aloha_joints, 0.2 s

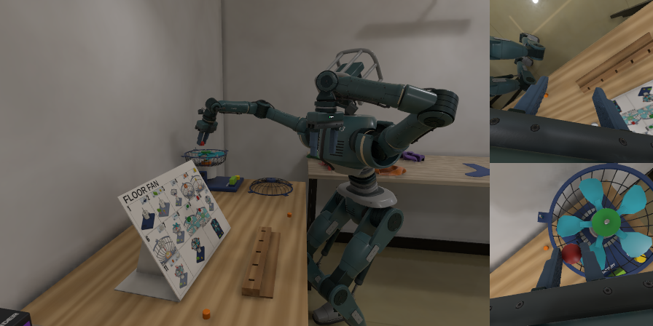R joints 119 45 -116 67 -94 88 -105, 593 -439 261, 23 -36 -91, -84 -54 0, 28. L joints 152 59 -124 107 -56 102 141, 369 301 331, 0 -1 -100, 99 16 0, 68. Torso joints 299. Base. Camera 913 1059 507, -34 -91 -23, -94 35 0
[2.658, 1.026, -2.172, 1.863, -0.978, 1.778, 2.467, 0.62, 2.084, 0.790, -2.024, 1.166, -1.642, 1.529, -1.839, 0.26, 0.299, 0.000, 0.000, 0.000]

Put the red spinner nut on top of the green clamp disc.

[2.658, 1.024, -2.172, 1.861, -0.978, 1.778, 2.467, 0.62, 2.160, 0.988, -2.047, 1.277, -1.633, 1.428, -2.202, 0.00, 0.299, 0.000, 0.000, 0.000]
